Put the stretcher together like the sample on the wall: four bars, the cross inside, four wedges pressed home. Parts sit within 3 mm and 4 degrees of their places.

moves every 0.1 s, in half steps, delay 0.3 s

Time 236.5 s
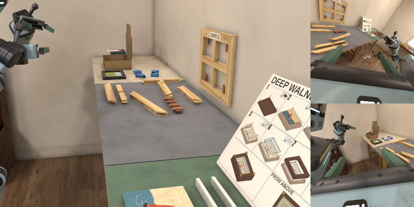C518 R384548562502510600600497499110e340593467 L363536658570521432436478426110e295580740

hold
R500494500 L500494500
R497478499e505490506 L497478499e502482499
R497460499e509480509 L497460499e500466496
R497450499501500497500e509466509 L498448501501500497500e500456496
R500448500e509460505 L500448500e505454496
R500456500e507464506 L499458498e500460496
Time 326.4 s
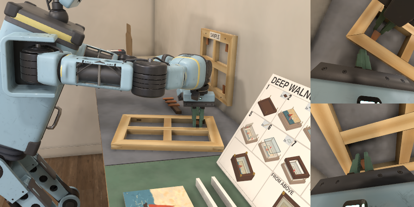C518 R541615534499600500400499505013e497554472 L544613558519582445406500467000e467576626

L492498468
R498494525 L492498468493504499500
hold
hold
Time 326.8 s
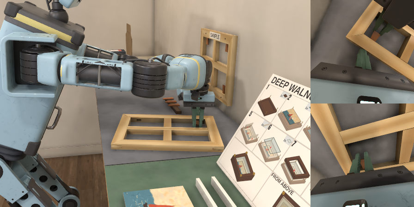C518 R541615534500600500400500505013e496554472 L544613558519582446406500467000e467576625

R497494523 L492498473
R497494523506498499500 L494498477496504500500
R499496518 L496500482
R500496513505498498500 L497500488498502501500
R499498507504500498500 L497500493498500501500
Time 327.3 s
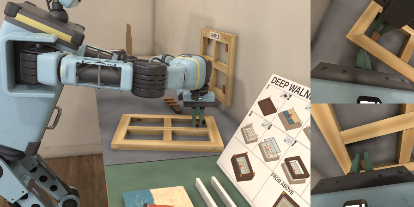C518 R541615534499600499400500505013e497554472 L544613558519582445406500467000e467576626

R501498502502500499500 L499500498498500501500
R501494497 L501498502
R501488493500500500500 L500492504500500500500
R500474491 L500478509
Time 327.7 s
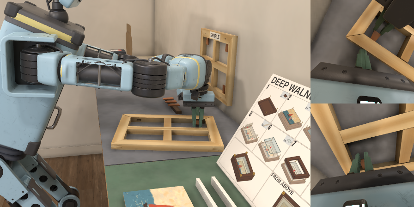C518 R541615534500600499400500505013e497554472 L544613558519582446406500467000e467576626

R498464492 L501466511
R500458496 L502458510
R500460496 L500458509
R499468498 L501466506
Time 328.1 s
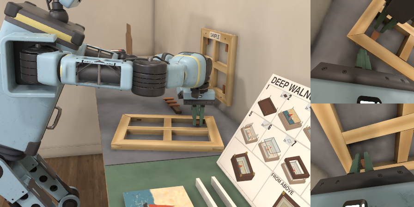C518 R541611533500600499400500505013e496551470 L544610560519582446406500467000e467574627

R499480498 L500478504
hold
R500498500 L500496500
hold
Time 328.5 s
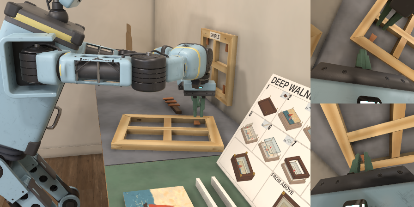C518 R541603532500600499400500505013e496548470 L544602561519582446406500467000e468571629

hold
B500502500
B499505500
R501500502 B498510500
B497516500
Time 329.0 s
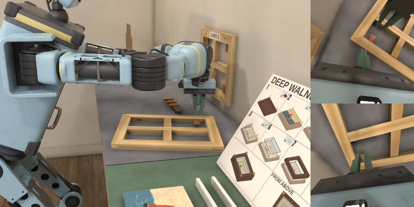C518 R541603532500600499400500505013e496548470 L544601561519582446406500467000e468570629

B496521499
B496525499
B495528499
B494531500
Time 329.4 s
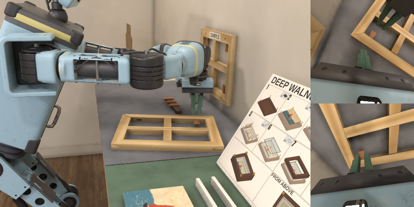C518 R539603538500600499400500505013e494548476 L542601567519582446406500467000e466570635

B494534500
B494536499
B494536499
B494536499
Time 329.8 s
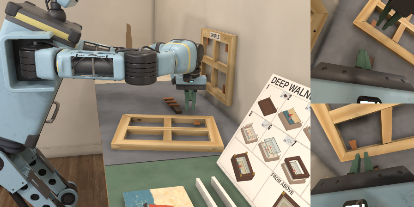C518 R533603551500600499400500505013e489548489 L537601580519582446406500467000e461570648

B494535499
B494533499
B494530500
B495527500
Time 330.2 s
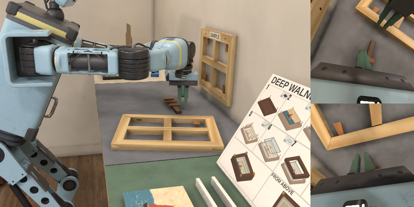C518 R528603566500600499400500506013e483548503 L531601595519582446405500467000e455570663

B496523499
B497518499
B498513500
B498509500
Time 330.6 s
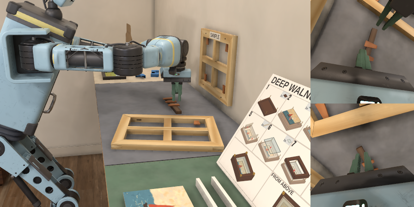C518 R523603577500600499400500506013e478548515 L526601606519582445405500468000e451570674

hold
hold
hold
hold
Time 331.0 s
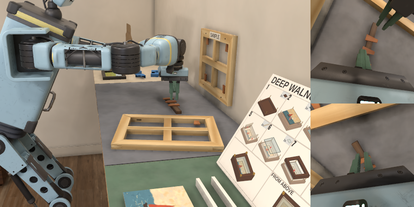C518 R521603581500600499400500506013e476548519 L525601610519582445405500468000e449570678

hold
hold
R500498504500494500500 L497498503500498500500
R502496508500486500505 L493496510500496500500
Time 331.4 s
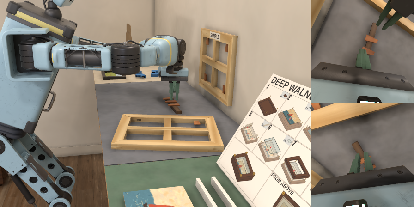C518 R521603581500600499400500506013e476548518 L525601610519582446405500468000e449570678

R501494517500476500500 L487492519500492500500
R501492526500466500505 L479488527500488500500
R501488530500456500500 L476484533500486500500
R502486532500450500505 L475484536500486500500
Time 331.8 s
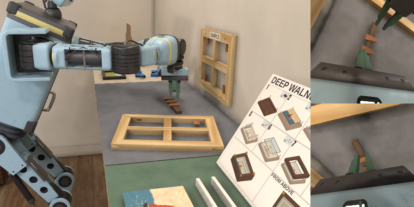C518 R522602582500600499400500496018e477548520 L523600612520582446407500464000e448571681

R502486534500448500500 L473484537500484500500
R501488537499448498505 L473482537498484501500
R501488537499448498500 L474482538500484500500
R503486536500448500503 L474482538500484500500
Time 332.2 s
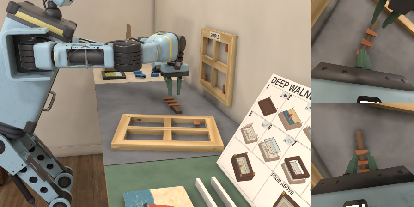C518 R522599590500600500408500460028e478546527 L518597619527582449411500454000e444573692

R502488534500448500500 L473484537501484502500
R502492534500448500500 L473486537501484502500
R502494534500448500500 L472490539500484500500
R501496537500448500500 L472492539500484500500
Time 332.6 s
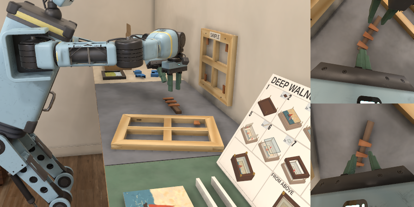C518 R522596598500600499431500428036e478545535 L512592628533582453418500443000e439573702

R501498537500446500500 L472494539500484500500
R502498534500446500500 L472496539500484500500
R502498534502448499500 L471498542500484500500
R502500534501450497500 L470498540501482502500
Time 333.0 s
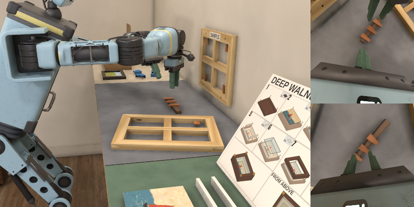C518 R523595605500600500465499406036e478545543 L505590636539582457426500433000e433573710

R502506532499452498500 L470496540499482503500
R503512530500458500500 L472496539500484500500
R501528522500468500500 L475498536500486500500
R501540513500480500500 L477500531500488500500
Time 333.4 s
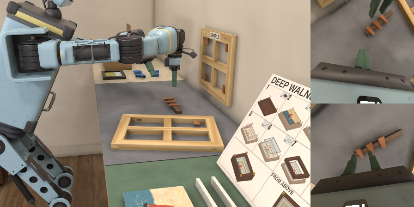C518 R523596613500600500503500400036e477545551 L499590645544582463435500424000e426573718

R502544505500490500500 L484500523500490500500
R501540502 L491498515500494500500
R501528502 L496500506
R500514500
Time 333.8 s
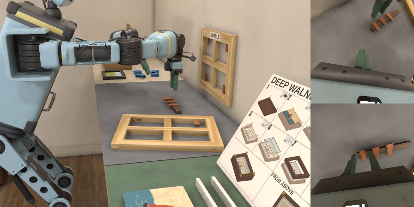C518 R523604616500600500520500402036e476548555 L493589652548582467443500418000e420573723

L500500500
R500502500
hold
hold
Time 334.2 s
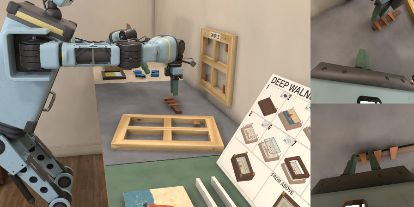C518 R523607616500600500520500402036e476550556 L493589653548582467444500417000e419573724

hold
R500508500
R498516501
R499524503
R501526502
R500522500
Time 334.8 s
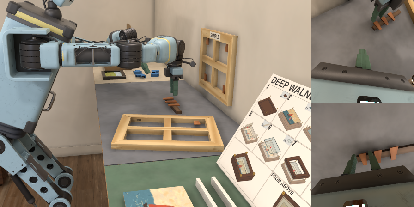C518 R523609616500600500520500402036e476551556 L493589653548582467444500417000e419573724

R501516497
hold
hold
R501498502500500500493
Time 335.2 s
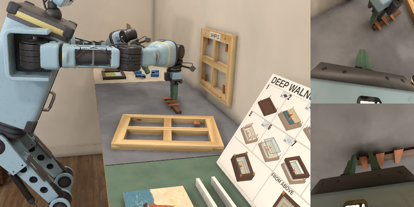C518 R523613617500600500520500402036e476554556 L493589653548582467444500417000e419573724

hold
hold
hold
R500500500500500500483
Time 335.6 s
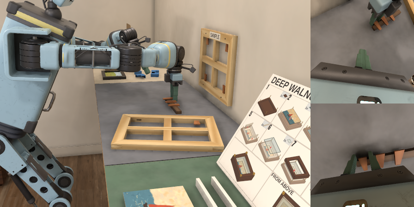C518 R524614616500600500520500402029e476554556 L493589653548582467444500417000e419573724

hold
hold
hold
hold
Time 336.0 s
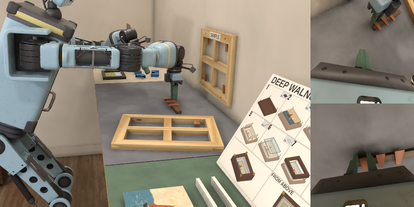C518 R524614617500600500520500402024e476554556 L493589653548582467444500417000e419573724

hold
R500492500 L498500492
R499482498 L498500481500502500500
R497468493500504500500 L499500463500508500500
R493460485500508500500 L499500450500512500500
R487460471500518500500 L498500437500512500500
R478466453501530502500 L494500430500514500500
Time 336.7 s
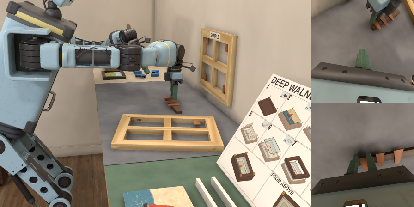C518 R523611616500600500520500402024e476552555 L493589650547582467442500418000e421574722

R469478433501542502500 L494498426500516500500
R463484420501548502500 L496498425500516500500
R461488415501552502500 L494500426500514500500
R461488415499554503500e488490402 L495500427500514500500
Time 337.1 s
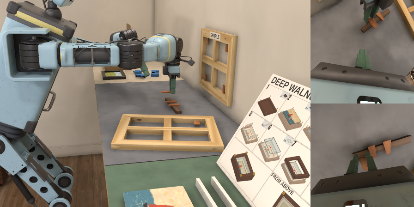C518 R520603608500600500502500400024e478549541 L492589636543582462434500425000e429575714

R461488415498554501500 L495500427500516500500
R463490414498554501500 L495500427500516500500
R461496415501554502500 L494506428500514500500
R461498415501554502500 L496508429500514500500
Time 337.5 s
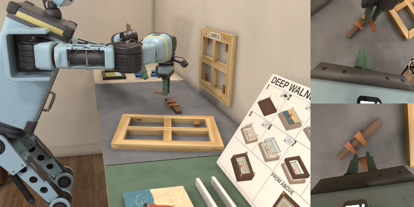C518 R511600590500600500463500407024e476547518 L491589619539582458426500433000e437575703

R461504415499554503500 L496512429500516500500
R461508415499552503500 L494516430500516500500
R463512414500552500500 L494518430500514500500
R463514414500554500500 L494520430500514500500
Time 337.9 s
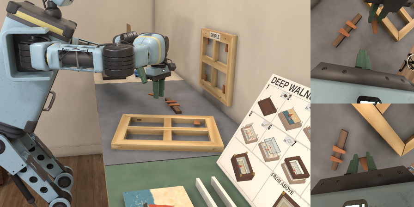C518 R503599571500600500429500430024e469547499 L491591603533582454419500442000e443575692

R461514415499554503500e443500427 L494520430499514498500
R462514416499552503500e437498430 L495518432497514499500
R464516422500550500500 L495518432500514500500
R468520429500546500500 L495518432500514500500
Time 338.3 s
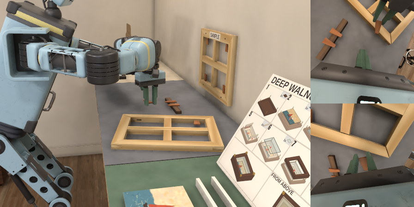C518 R494602552500600500407500464024e457548482 L490595588528582450413500451000e446577680

R474532444498534501500 L497524435500514500500
R485538463500524500500 L497528444500512500500
R493538481500512500500 L496536458500508500500
R498534495500504500500 L498542472500506500500
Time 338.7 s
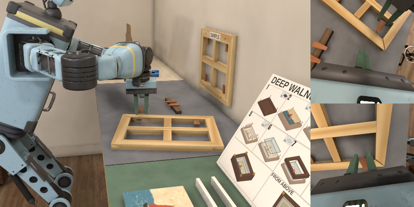C518 R487606535500600500400500499024e444550470 L489599573522582447408500461000e448577668

R500524500 L499542487
R501512502 L500536496
L500524500
R500502500 L501512502
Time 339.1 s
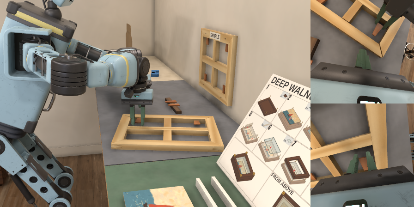C518 R485614531500600500400500507024e442552468 L488608564519582446406500467000e447580662

L501504502
hold
hold
hold
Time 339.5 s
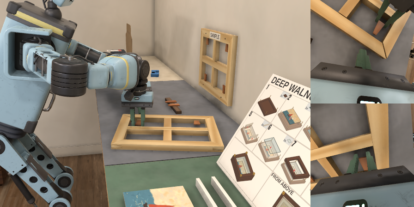C518 R485615532500600500400500507024e442552468 L488612564519582446406500467000e447582662

hold
R499500503498500501500 L499500498
R498500505496500500500 L500502496
R499502507494502501500 L500504496497500499500
R497502508494502501500 L500504496
R497502508 L500502496
